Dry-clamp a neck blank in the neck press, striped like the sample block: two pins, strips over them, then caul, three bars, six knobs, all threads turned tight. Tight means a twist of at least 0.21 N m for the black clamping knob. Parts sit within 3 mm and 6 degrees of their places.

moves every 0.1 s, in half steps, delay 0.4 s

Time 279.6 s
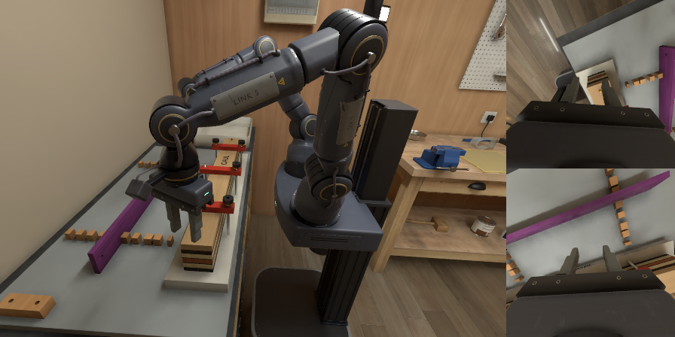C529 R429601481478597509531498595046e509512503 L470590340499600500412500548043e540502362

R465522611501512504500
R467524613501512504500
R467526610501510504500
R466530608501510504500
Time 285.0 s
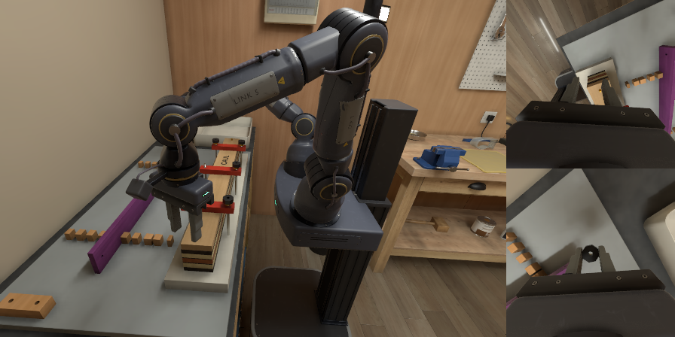C529 R408623549473595516550500586030e494538527 L470590340500600500412500548043e540502362

R553464396500492500500
R553468396500492500500
R553468393499492499500
R553472396499492499500
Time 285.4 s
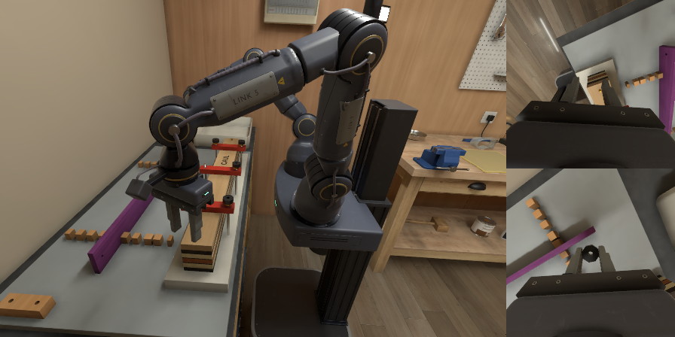C529 R419613527472595514545500589030e504522520 L470590340500600500412500548043e540502362

R553474396500492500500
R556474393500492500500
R554476395500492500500
R556480393499492499500
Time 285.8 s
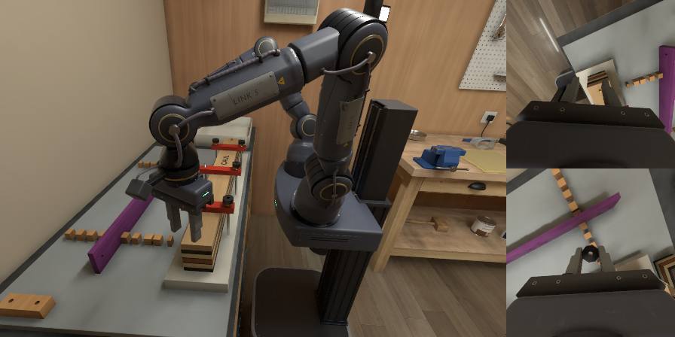C529 R430606503472595512540500592030e512512512 L470590340500600500412500548043e540502362

R556482393499492499500
R556484393500494500500
R556486393500494500500
R554490398
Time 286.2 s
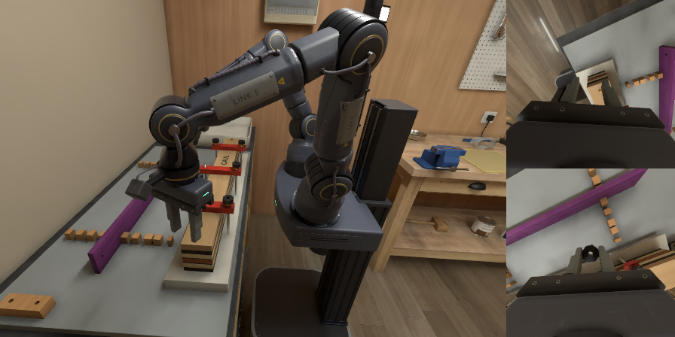C529 R442601480471595511534500594030e519506505 L470590340500600500412500548043e540502362

R545498415e496502465
R532506441
R519506471
R507500493
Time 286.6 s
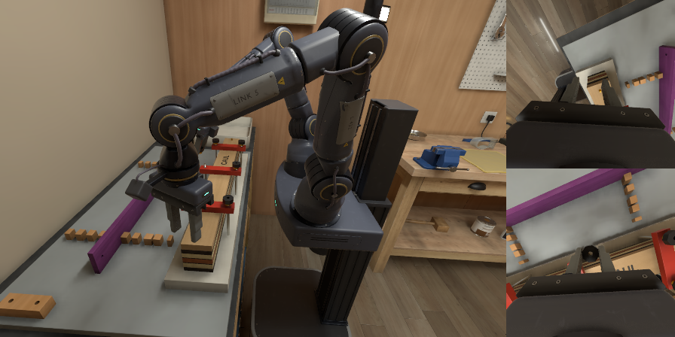C529 R453598456470595509530500595030e523504496 L470590340499600500412500548043e540502362

hold
hold
hold
hold
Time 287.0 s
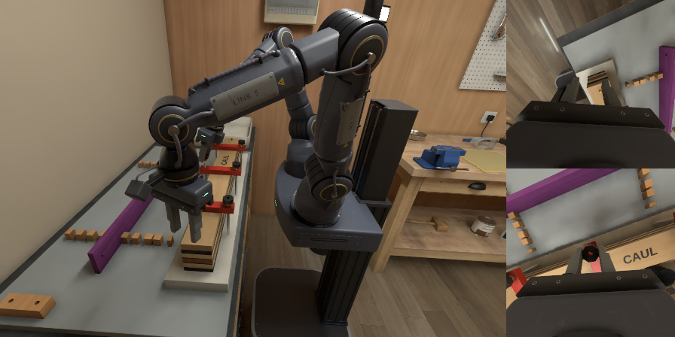C529 R459599445470595509530500595030e522504490 L470590340500600500412500548043e540502362

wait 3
R503500503
hold
R501498504
hold
R503498503
R504500501
R504508501
R503516503
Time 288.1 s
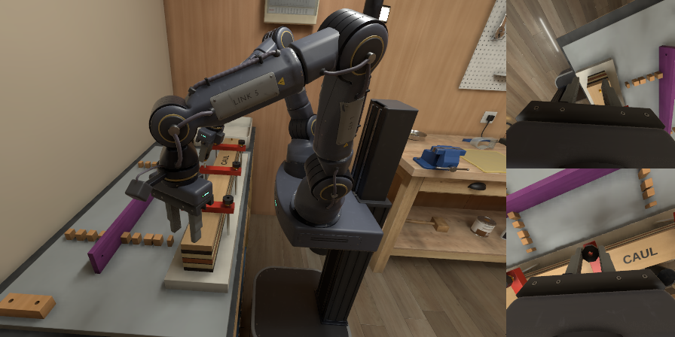C529 R459599445471595509530500595030e522504490 L470590340499600500412500548043e540502362

R501520501
R503518500
R504510501
hold
hold
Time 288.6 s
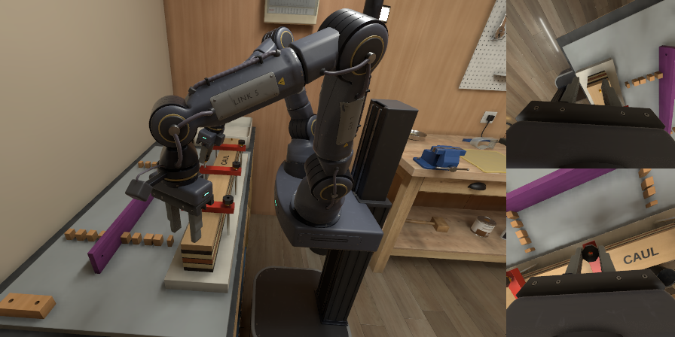C529 R459601446471595509530500595030e522504490 L470590340499600500412500548043e540502362

R501498501
R501500501
R503506503
R503510503500500500512
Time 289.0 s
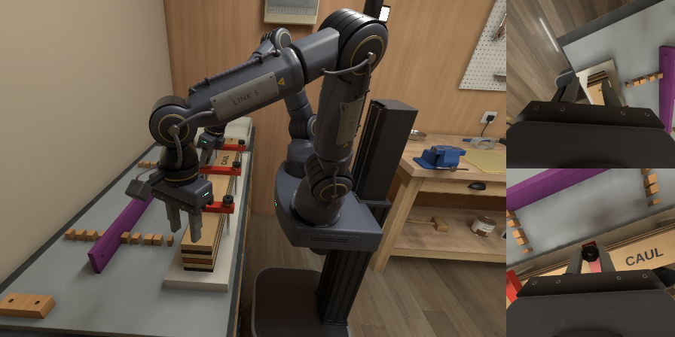C529 R459604445471595509530500595030e521505489 L470590340499600500412500548043e540502362

hold
R503502503
hold
hold
hold
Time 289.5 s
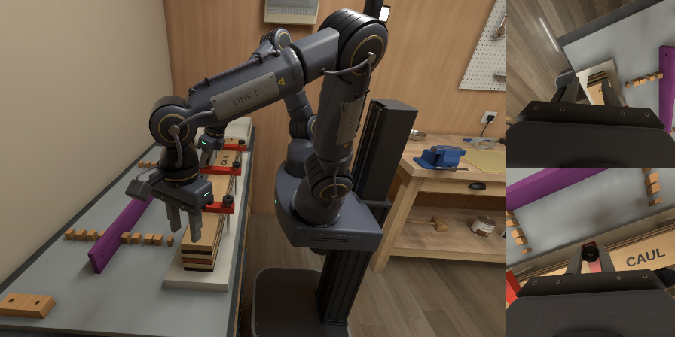C529 R459605445471595509530500595030e520505488 L470590340499600500412500548043e540502362

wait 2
R503478500 L495486527500488500500
R504460501503494500500 L489478555500472500500
R517460503509466494500 L483480583500446500500
R527470502517434489500 L476488601500422500500
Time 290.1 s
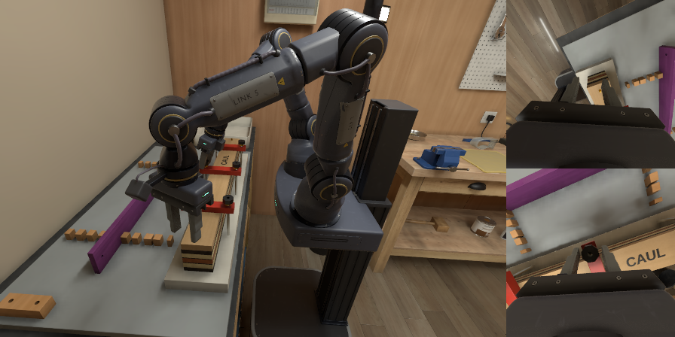C529 R459605446471595509530500595042e520505488 L470590340499600500412500548043e540502362

R530480502520420486500 L475496607500408500500
R528488501521416485500 L476502601500404500500
R528492501519414485500 L476510601500404500500
R527494499517412486500 L477520603501406501500
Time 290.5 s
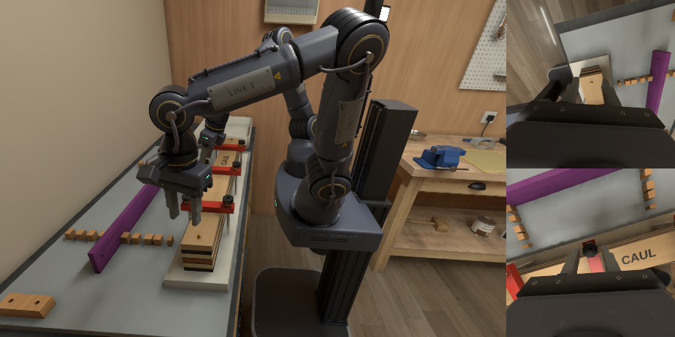C529 R461599445471595509519497598042e522504491 L468587351500600500404500527043e541502363

R525494500517412486500 L480544597501420501500
R525496500517412486500 L482564582500440500500
R525496500514410486500 L489562546500464500500
R525496500513410487500 L497550517501482501500
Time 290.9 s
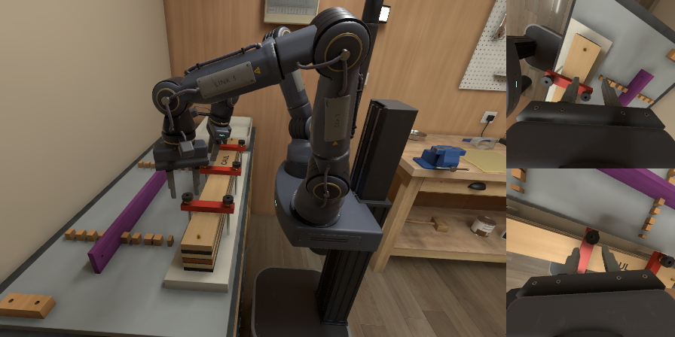C529 R467596445477597507457484589042e523504497 L462588373500600499409500458043e535502368

R526496498512412489500 L504534501501492501500
R526496498509412489500 L504524499500496503500
R525498500509410489500
R525498500507410490500 L501502501500500500500
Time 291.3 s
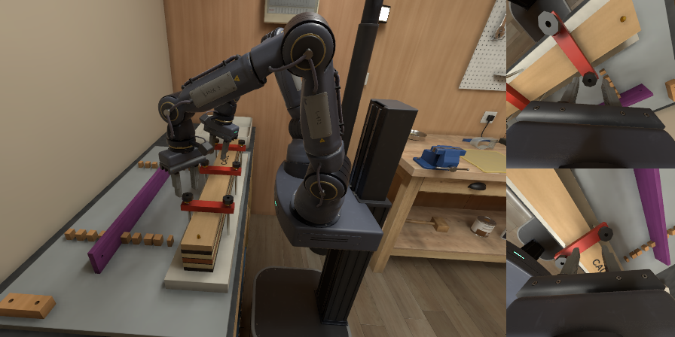C529 R472595445484599505406483531042e521505502 L458601390501600499438500421043e523503375

R527498499506410489500e481512521
R527498499506410489500
R528500501503410489500
R531504501502410490500
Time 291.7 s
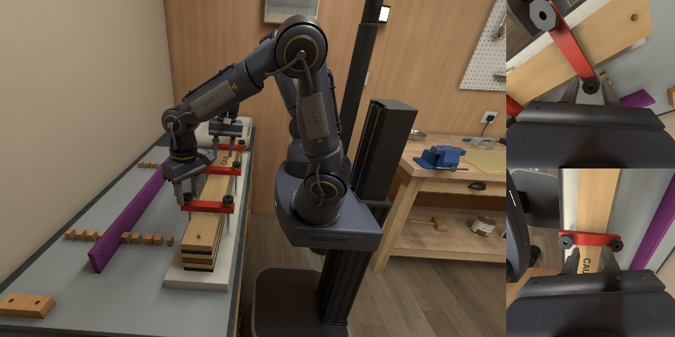C529 R477595445490599503407491465042e519507506 L458605390500600500440500420043e522504376

R535512499499418493500
R538520499499420493500
R525524500499416496500
R508526500500408500500
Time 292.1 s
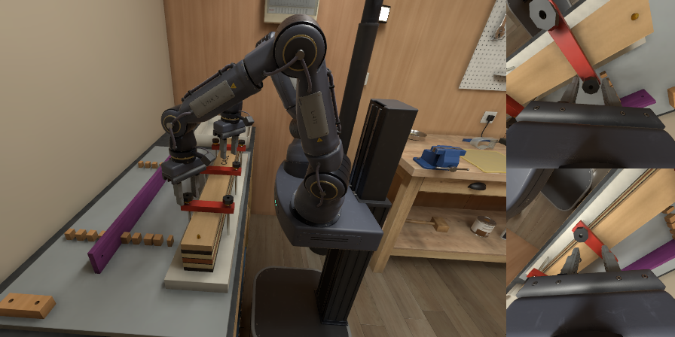C529 R483595444497600501449499414042e516509511 L458605390500600500440500420043e522503376

R503528500500404500500
R503526500500408500500
R503520500500424500500
R503514500500442500500
